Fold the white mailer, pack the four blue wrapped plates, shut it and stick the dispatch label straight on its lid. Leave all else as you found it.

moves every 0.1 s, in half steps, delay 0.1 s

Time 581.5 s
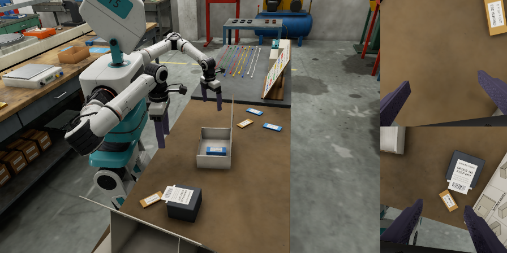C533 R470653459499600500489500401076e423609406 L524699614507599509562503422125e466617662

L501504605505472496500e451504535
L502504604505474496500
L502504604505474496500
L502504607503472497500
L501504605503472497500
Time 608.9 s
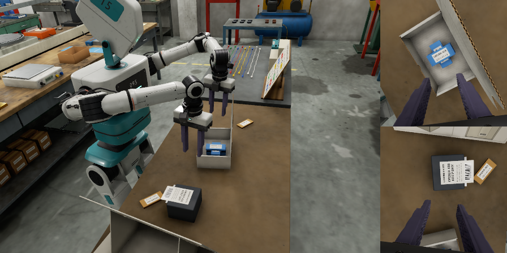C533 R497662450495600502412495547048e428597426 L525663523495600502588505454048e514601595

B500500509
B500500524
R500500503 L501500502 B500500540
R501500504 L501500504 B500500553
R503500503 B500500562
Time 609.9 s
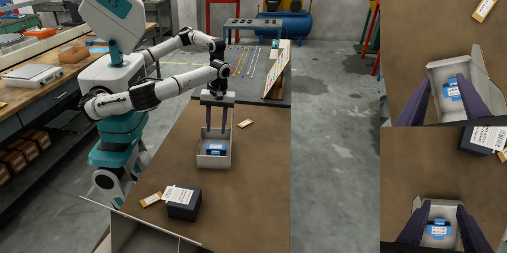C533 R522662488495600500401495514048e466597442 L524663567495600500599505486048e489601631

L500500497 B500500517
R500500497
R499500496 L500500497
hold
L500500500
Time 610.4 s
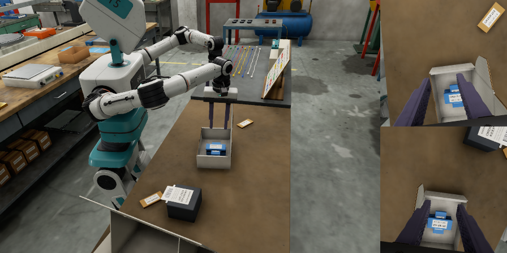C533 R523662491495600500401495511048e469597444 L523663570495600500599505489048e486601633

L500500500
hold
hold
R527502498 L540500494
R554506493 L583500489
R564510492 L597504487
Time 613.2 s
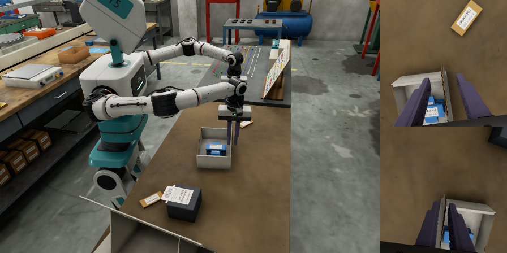C533 R538682489497600500401497511002e476609450 L547682566497600500599503489031e495613618

L500500500500500500468
hold
hold
hold
hold
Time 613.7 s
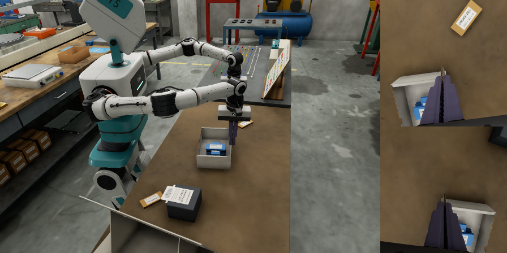C533 R538682489497600500401497511002e476609450 L547682566497600500599503489002e495613618

hold
R498498501500504500500 L497498500
R490498503500526500500 L493498501500490500500
R481498506498552501500e492484494 L489498499500478500500e497490505
R479498510498562501500e493482495 L487498500500472500500e497488505
R479498513498564501500e493484495 L487498498501472502500
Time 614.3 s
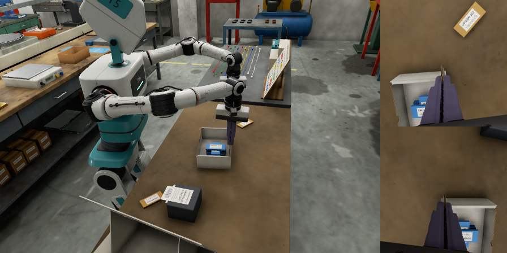C533 R535682490498600500407498536002e475606448 L546682566498600500600502501002e494611619

R481498514498566501500 L487498498501472502500
R482498516498566501500 L486498496500470500500
R484498519498566501500 L488498495500470500500
R487498519498566501500 L488498495500472500500
R491498521498566501500 L489498494500472500500
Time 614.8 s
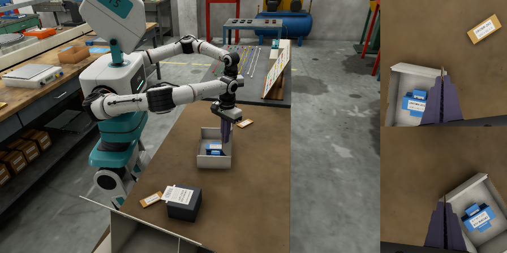C533 R530682494497600500444498583002e474603448 L543682566497600500596502529002e493610621

R494498521498566501500 L489498494500472500500
R495498522497564500500 L489498494500472500500
R498498523497564500500e503484521 L491498492500472500500
R501498523498566501500e504486523 L491498492500472500500
R504500520497564500500e504488523 L489498491500470500500
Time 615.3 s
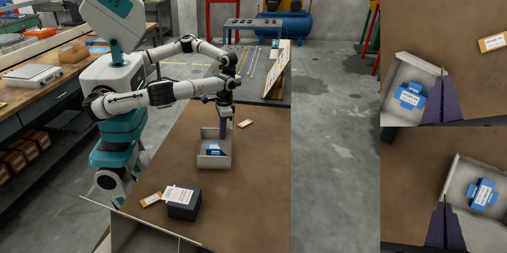C533 R528682501497600500502500600002e475600453 L540682565497600500585503553002e493609621

R507500520497564500500 L489498491502470499500
R508500519497564500500 L491498489502472499500
R513500518497564500500 L492498491500472500500
R514500517497564500500 L492498491500472500500
R517500514497564500500 L494498490502472499500
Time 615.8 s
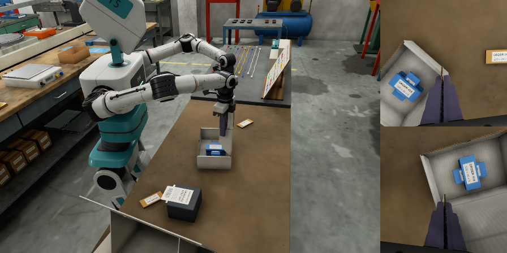C533 R531682507497600500560502580002e477598461 L537682563497600500567502575002e493608621

R515500511497554500500 L494498490502472499500
R502500499500510500500 L494498490502470499500
R488498486502462499500 L494498490502468499500
R483498480502440499500 L494498484502458499500
R486498481500440500500 L493498482502448499500e501488486
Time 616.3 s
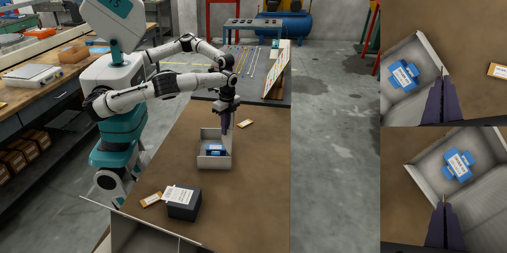C533 R531682508497600501566501575002e476598459 L536682560497600500541501591002e493607619

R492498488500464500500 L495498488502464499500e499488490
R498498494500488500500 Le499492496
L499498498
L499498498500500500500
hold
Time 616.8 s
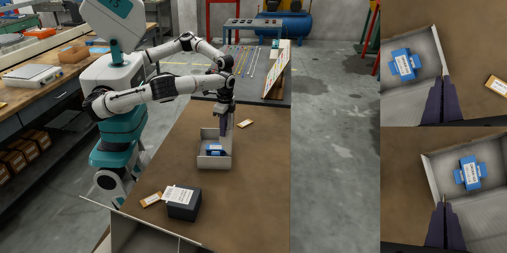C533 R530682505497600500548501588002e476599457 L535682558497600500522501598002e493605618

R499498498500494500534 L499498498500496500500
R497498490500472500500 L497498490502472499500
R493498482502450499500 L497498481502448499500
R492500478503438500500e492502478 L500498476502440499500
R495502475501438502500 L503498476503438500500
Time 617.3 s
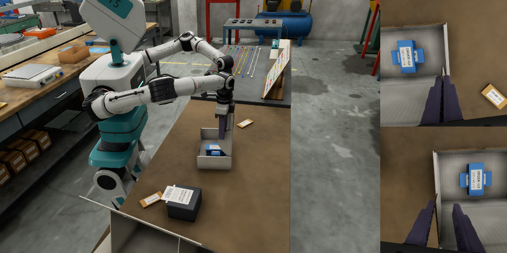C533 R529681502497600501517500599036e475599454 L535682554497600500489500599002e493605615

R497500479501442502500 L506498476503436500500
R500500482503446500504 L509500477503436497500
R501496483502458499500 L510500478503438497500
R502486487500470500500 L511500482502448499500
R503462495500484500500 L502498496502492499500
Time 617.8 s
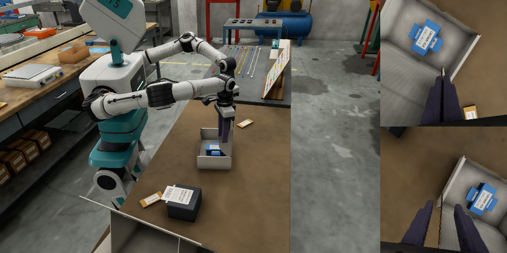C533 R529680497497600500472499596040e474601450 L537682549496600500436498577002e494604608

R502440499 L492498509500538500500
R500426500 L487498519500560500500
R503418500500498500500 L490498522500564500534
R506422498500484500500 L494498524498564501500
R509428498500472500500 L497498524498564501500e497500521
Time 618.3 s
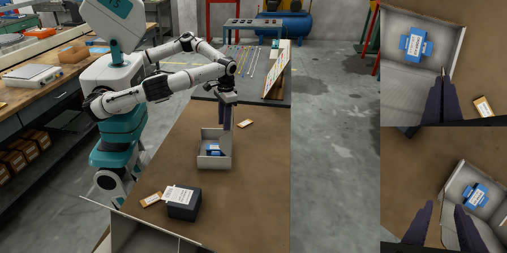C533 R530660497497600500465499594040e471594452 L535682553497600500482500598002e494605614

R512438505501466502500 L498498525500562500500
R515450514500464500460 L501500526500560500500
R514470517497464497500 L504502523498558501500
R513482515498466494500 L506500519498554501504
R510488512496466493500 L505494515498542501500
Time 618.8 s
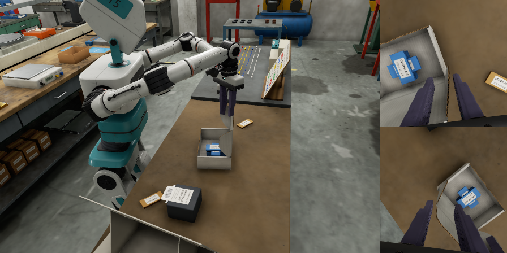C533 R534648500499600499436500577027e473591458 L535682559497600500538501592040e493606619

R512490514496466493500 L505486509500530500500
R513492518496466493500 L505464506500516500500
R514496519496466493500 L504442502
R513496521496466493500e500492513 L502426499
R514498522496466493500 L502424499
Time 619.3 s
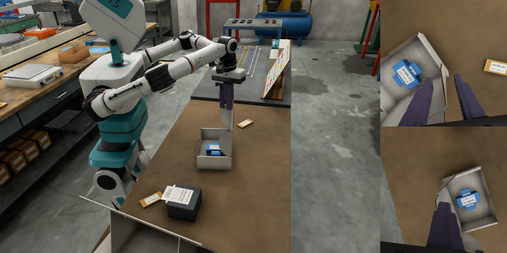C533 R537646505507600497414508551000e473590462 L537669561497600500551502586040e491602620

R514500525496466493500 L500452500
R515502527498466491500 L500486500
R516502528498466491500
R515502527498466494500 L500500500
R511500522498472494500
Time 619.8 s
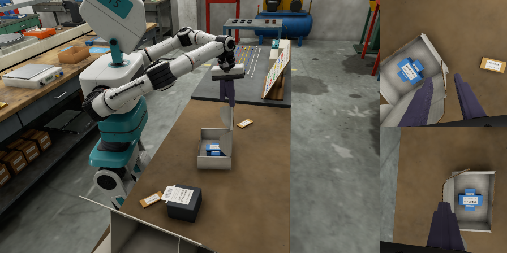C533 R541647512515599497403515520000e474590465 L536663561497600500551502586040e491599619

R509500516499482496500
R504500507499492498500
R500502503
R500500500500500500500
hold
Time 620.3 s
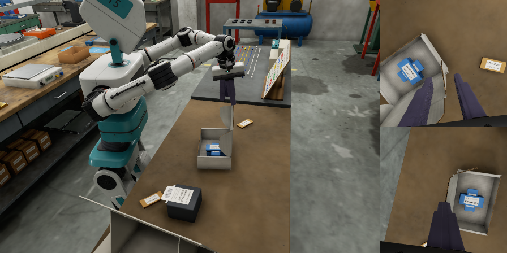C533 R542647514517598498402517511000e475591466 L536663561497600500551502586040e491599619

R500502500 L500500500500502500518
R500518500 L504498502499514498500
R500532500 L507496505496528495500
R500530500 L508496506495534497500
R497518500 L508496506495534497500
R474510504 L507494505496534495500
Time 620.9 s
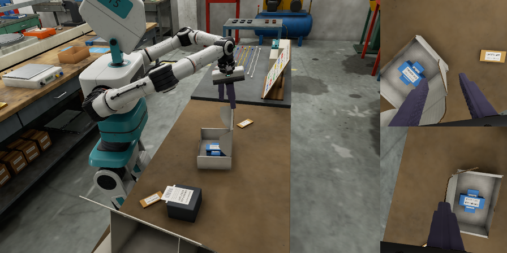C533 R542652514517598498402517511000e475593465 L538662562499600497568502574058e490600622

R451506505 L505494503496534495500
R447510506 L507496505495534497500
R454516505 L508496506493534495500
R458530507 L508496506493534495500
R463548506e493504482 L507496505495534497500
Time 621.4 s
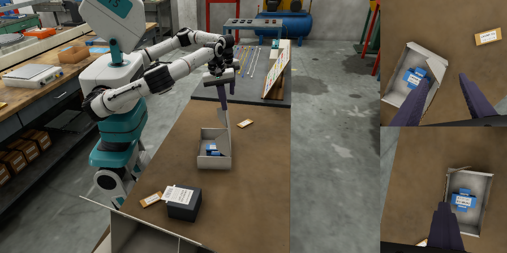C533 R530654515519598498402519511000e472590457 L540661563502600492588502547058e490602626

R474570504 L508498503496534495500e497500508
R486586502 L512498505496534495500
R496580501 L511496506495534497500
R500568500 L505496506495534497500
R509558498 L504494505495534497500
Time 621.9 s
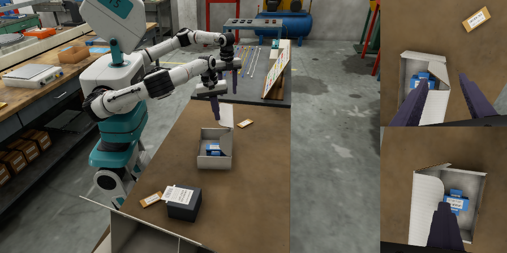C533 R525670516517598498402518511000e473596455 L542660565503599486599499515058e489604629

R516548497 L507496505495532497500
R519534497 L507496505496532495500
R514518498 L507496505496534495500
R494482500 L505496503495534497500
R480444501 L505496503495534497500
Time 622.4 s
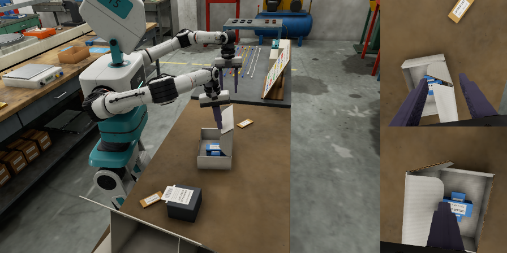C533 R528678516517599498402517511000e475599455 L543658566502598481598495483058e489606630

R484420500 L505494506496534495500
R497418500 L505494506496534495500
R503448500 L505496506495534497500
L504496505495532497500
R500500500 L504496505496526495500
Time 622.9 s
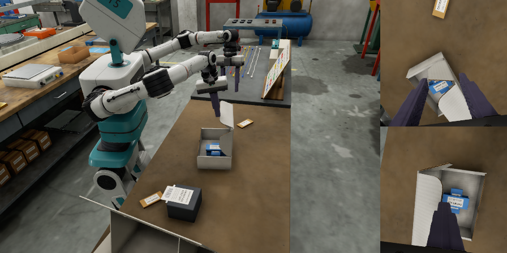C533 R525661516517598498402517511000e472592455 L544657568498597476587490452058e489608631

R499500496500498500500 L503498503497518497500
R503494473506486500500 L500508500499510498500
R508490451511474504540 L499518496
R512494440512470505540e478522437 L500524494
R516500442512470505540e478520447 L500524494
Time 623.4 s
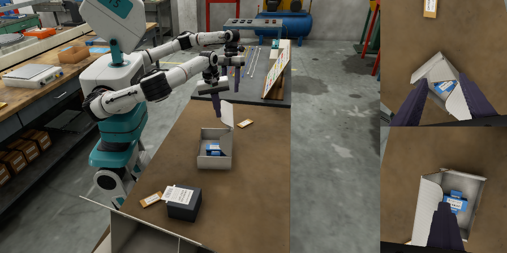C533 R527660509515599505401515499000e469595445 L545659567497597474580487442058e489610631

R518508447512468505540e486530456 L500522497
R522514449512468505540 L499522498
R526524451512470505540 L500522497
R529530454511470504524 L502522496
R525526465510476502500 L500518497
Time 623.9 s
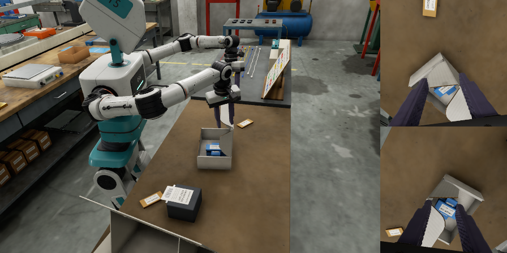C533 R533664494506598521405512471058e468605437 L545665567497597474581487442058e490612632

R518520474507484502500 L497514497
R508510488503490500500 L499506498
hold
hold
hold
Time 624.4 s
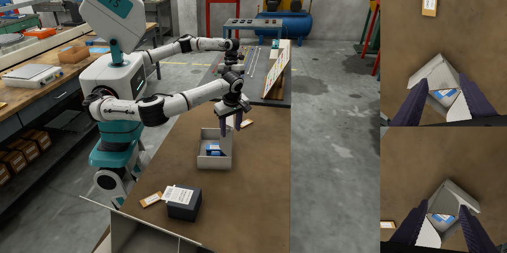C533 R536667490503597526409513461058e468608436 L545667566497597474581487442058e490613632

hold
R505544509 L499522493
R510580521500498500500 L500544487
R506560532 L500552484500498500500e503514497
R500518537 L498546483
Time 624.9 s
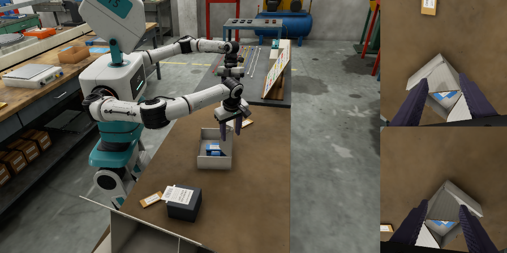C533 R537678493502597526409513461058e471613438 L545674564497597474581487442058e490616631

R496500535 L492526475
R498500528 L490510467
R500500524 L490502467
R497502521500500497500 L491500474
R476510515498500486500e477486470 L493498477
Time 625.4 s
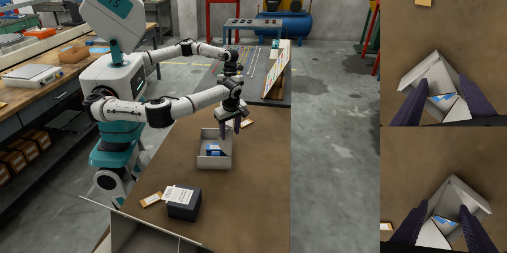C533 R537679501503597525409513461058e473613441 L542679557498597475581487443058e492617628

R454520508496500474500e453482440 L493500480
R453522504499500474500e457496444 L475508490498500489500
R464520504499500480500 L456518501496500474500
R473520505498500483500 L453522506495500473500
R475518505498500483500 L464520504497500479500
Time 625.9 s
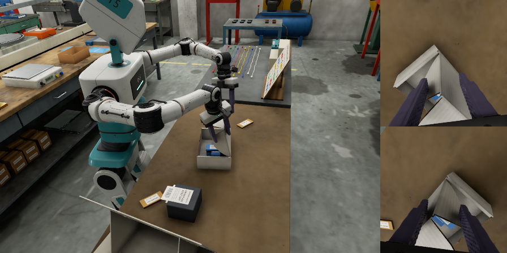C533 R527683503523594523414531460058e463611429 L535681554510596473579476443058e488617637

R479522503498500483500 L474520501497500481500
R480526501497498481500 L477518501497500481500
R480530501497498481500 L479522503497500481500
R480530501497500481500 L480524501497500481500
R483532502497500481500 L483526502497500481500
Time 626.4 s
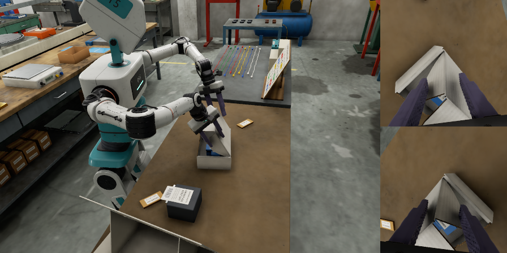C533 R522689503541588522421547460058e458613424 L528687555529591471572460444058e483619645

R486532502497500481500 L483526502497500481500
R487534500497500481500 L486526502497500481500
R490532501496500483500 L487528500499500480500
R493524501497500490500 L489528502497500479500e494522511
R497512500499500496500e503508503 L489526502497500479500e494524508
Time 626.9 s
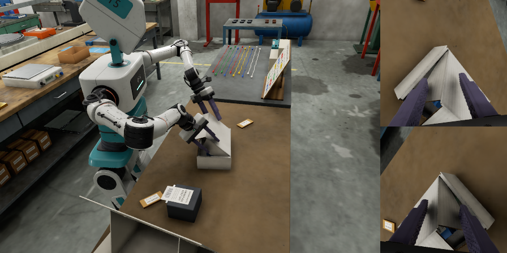C533 R518697504557579520432560459058e458621422 L524695555546584470563445445058e481625649

Re501496502 L492518499497500487500e497518503
hold
hold
R501480489500500506500 L504506502503502513500
R499460477501500510500 L507510505504502526500
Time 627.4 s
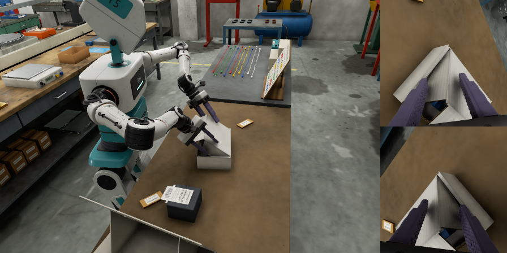C533 R517697504557579520432560458058e457619422 L523698555552580469559440446058e480626649

R496454474502500511500 L510510505504500529500
R495454478499498511460 L510510505505498530500
R486454493491486511460 L511510504505500530500
R475458508485474510460 L511510504505500530500
R472464516482470510460 L511510504505500530500
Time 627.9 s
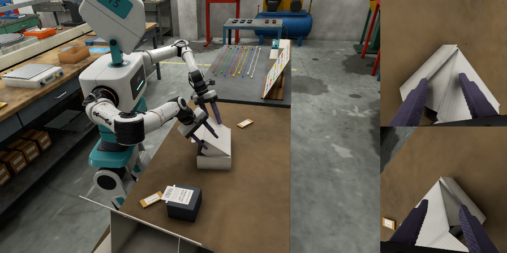C533 R515684499548585521429551451039e452609419 L525699556528591471572460444058e483622645

R472470516481470508472 L514510504504500529500
R473476518481470508500 L514510501504500529500
R473482518481470508500e515468524 L513510500505500527500
R474488519481468508500e519466531 L508508501504500523500
R474496519479468510500e525476532 L506506500503500516500
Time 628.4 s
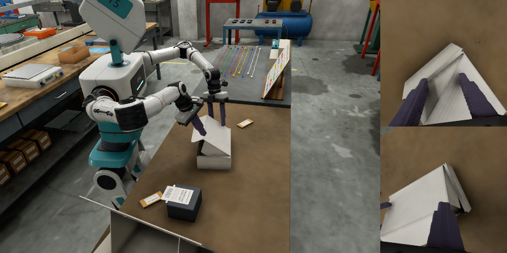C533 R507677504535592517445535424000e455600425 L529701556503596473580482443058e488624637

R474504522481470508500 L503506500502500509500
R476510524481470508500
R476518524481470508500
R476524524481470508500
R477532525481470508500
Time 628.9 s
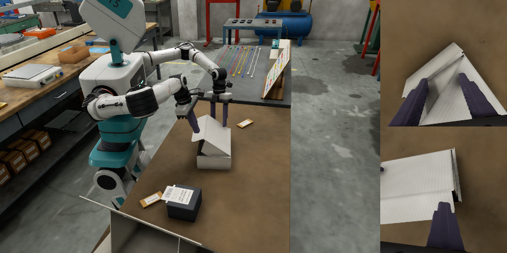C533 R500679510524597507468515406000e464597436 L529701556497596474581487443058e489624635

R477536525482470510500
R481530521485476507500
R488522513490484503500
R494512508496492501500
hold
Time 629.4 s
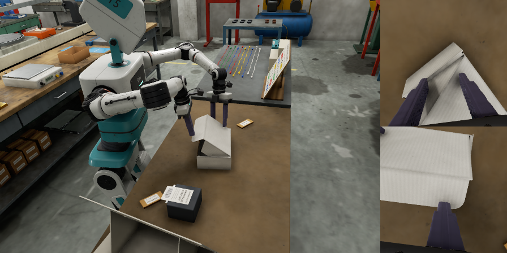C533 R494687516518598498490500401000e471599446 L529701556498596474581486443058e489624635

hold
hold
R513518497
R523536496499500498500 L500504500
R520532499498500491500e508506509
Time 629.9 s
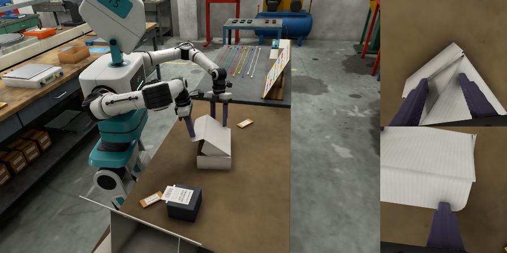C533 R497691516518598498490500401000e472601447 L529701556498596474581487443058e489624635

R513520500498500483500 L499506498
R510514499499500480500 L497506500
R511518498499500480500 L496508501
R516524497498500476500 L494510500
R519526497496502474500 L493512501
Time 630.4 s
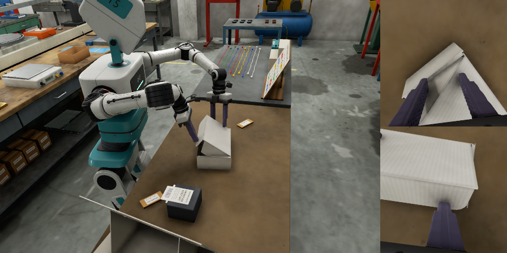C533 R500697515537593496490500401000e474601450 L529702556498596474581486443058e489624635

R516526497498502483500 L493514501
R509526498499500493500 L493516501
R504528499 L493516501
R502528499 L493516501
R499528498 L496514501
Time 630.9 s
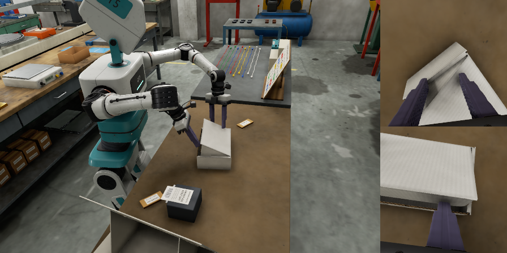C533 R501704515544590495489500401000e477606453 L528704556498596473581486443058e489625636

R497526500 L497512500504502502500
R489512502 L497510500511502501500
R483490504500500503500 L496510501518500500500
R492470509501500510500 L497510503523500499500
R507458518502500517500 L497512503523500499500
